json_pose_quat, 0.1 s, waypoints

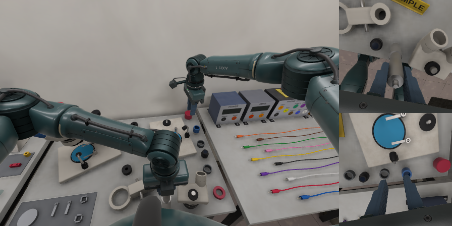R 593 -163 962, 0 0 -100, 99 12 0, 28. L 288 -20 916, 0 0 -100, 2 -100 0, 25. Base. Camera 113 -10 1373, 75 -9 -65, -12 -99 0
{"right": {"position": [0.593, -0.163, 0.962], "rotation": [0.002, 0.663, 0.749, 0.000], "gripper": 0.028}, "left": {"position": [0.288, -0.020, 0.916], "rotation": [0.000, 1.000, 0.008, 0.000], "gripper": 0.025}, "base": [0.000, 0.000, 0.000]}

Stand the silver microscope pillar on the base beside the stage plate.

{"right": {"position": [0.593, -0.164, 0.961], "rotation": [0.004, 0.659, 0.752, -0.003]}, "left": {"position": [0.288, -0.020, 0.922], "rotation": [-0.004, 1.000, 0.008, 0.001], "gripper": 0.000}}
